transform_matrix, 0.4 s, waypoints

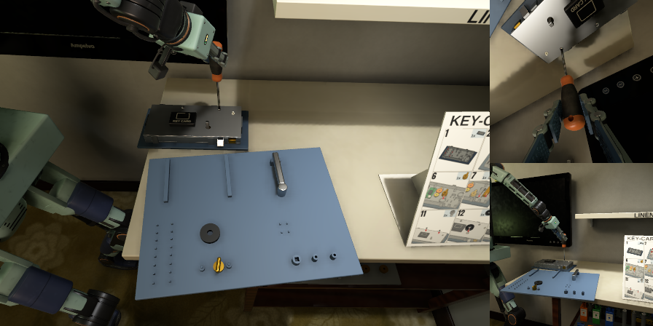R 423 360 216, 18 66 -73, -97 24 -2, 32. Base. Camera 582 -216 613, -7 59 -81, 99 16 3
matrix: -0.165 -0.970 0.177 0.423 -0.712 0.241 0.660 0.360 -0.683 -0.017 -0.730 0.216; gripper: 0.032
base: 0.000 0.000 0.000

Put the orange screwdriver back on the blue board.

matrix: -0.351 -0.873 0.338 0.421 -0.651 0.487 0.583 0.361 -0.673 -0.015 -0.739 0.211; gripper: 0.000
